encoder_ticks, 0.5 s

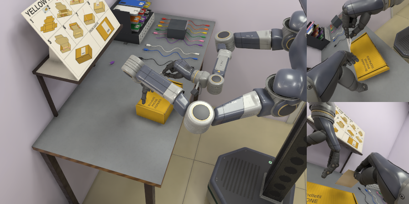R joints -12 74 -92 82 -16 -102 100, 562 116 185, 81 -3 -58, 57 -16 81, 0, tips 15 43 123, 17 52 125, 6 45 63, -10 43 56, -22 41 51. L joints 36 90 -73 49 107 -93 -70, 589 244 147, -1 14 -99, -9 99 14, 76, tips 15 -1 125, 21 -92 126, 4 -93 125, -12 -93 121, -28 -94 107. Torso joints 537. Base. Camera 184 1000 1005, 31 -62 -73, -90 -43 -2
1917,2893,1006,2986,1865,890,3188,0,15,43,123,17,52,125,6,45,63,-10,43,56,-22,41,51,2462,3073,1212,2601,3263,989,1252,76,15,-1,125,21,-92,126,4,-93,125,-12,-93,121,-28,-94,107,537,0,0,2048

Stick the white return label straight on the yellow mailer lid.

1871,2849,1002,2925,1836,885,3230,0,19,58,117,20,33,116,6,45,63,-10,43,56,-21,41,51,2461,3073,1212,2601,3263,989,1252,76,15,-1,125,21,-92,126,4,-92,125,-12,-93,121,-27,-94,108,538,0,0,2048
